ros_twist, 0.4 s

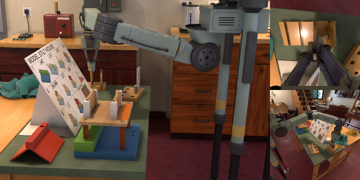R 675 -322 105, 0 0 -100, -100 -2 0, 5. Base. Camera 485 1316 510, -1 -95 -30, -100 1 1

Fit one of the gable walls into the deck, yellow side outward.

twist: {linear: {x: -0.036, y: 0.184, z: 0.120}, angular: {x: -0.01, y: -0.01, z: -0.59}}
gripper: {position: 0.000}
cmd_vel: {linear: {x: 0.000, y: 0.000}, angular: {z: 0.000}}
